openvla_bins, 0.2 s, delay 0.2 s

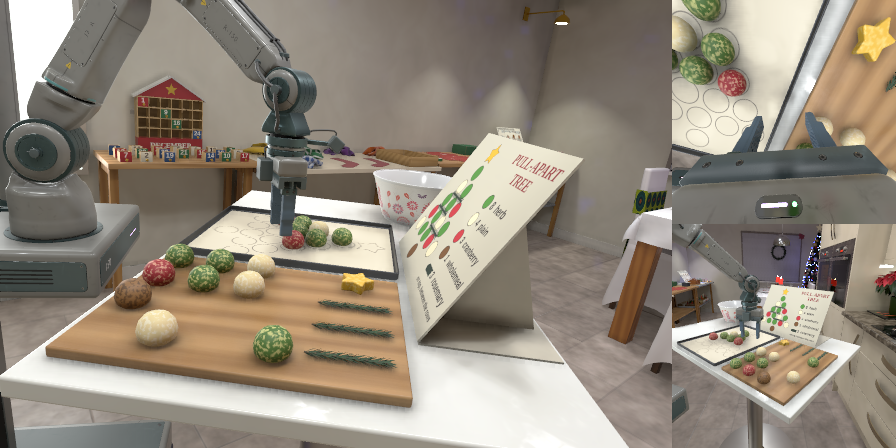R -97 -2 765, -10 95 28, 36 30 -89, 60. Base. Camera 303, 10 -95 -28

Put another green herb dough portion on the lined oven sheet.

131 139 93 128 126 128 140 128 128 128
